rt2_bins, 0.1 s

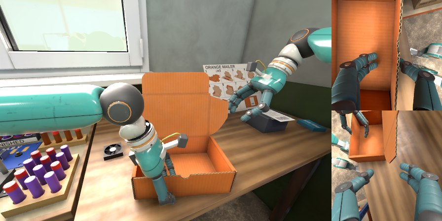R 596 -151 154, -13 56 -82, 98 21 -1, 58, tips 0 -38 145, 12 37 147, -12 37 147. L 410 41 23, 11 -34 -93, -97 -24 -3, 42, tips 0 30 145, 12 -29 147, -12 -28 146. Base. Head 9 24. Camera 196 15 319, 90 15 -40, 16 -99 0

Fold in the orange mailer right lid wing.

0 124 136 129 128 128 128 137 128 128 128 128 128 128 128 128 128 128 128 128 128 128 128 153 128 128 128 128 128 128 128 127 128 128 128 128 128 128
